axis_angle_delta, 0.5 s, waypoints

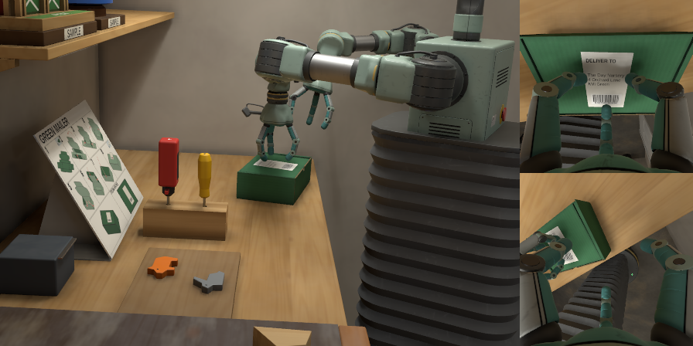R 518 -236 1039, 13 28 -95, -65 -70 -29, 108, tips 0 -62 147, 53 31 147, -54 31 147. L 530 -47 966, 0 0 -100, 68 -73 0, 63, tips 0 39 146, 35 -20 147, -34 -20 147. Base. Camera -312 1636 1438, 45 -85 -27, -88 -48 5

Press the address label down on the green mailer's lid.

right position: -0.1 0.0 0.1; rotation: -0.17 -0.97 -0.19 0.1; gripper: 10.9; thumb: 0.0 0.0 0.0; index: 0.0 0.0 0.0; middle: 0.0 0.0 0.0
left position: 1.5 0.4 -2.1; gripper: 6.3; thumb: 0.0 0.1 0.1; index: -0.1 0.0 0.0; middle: 0.0 0.0 0.0
base: 0.0 0.0 0.0
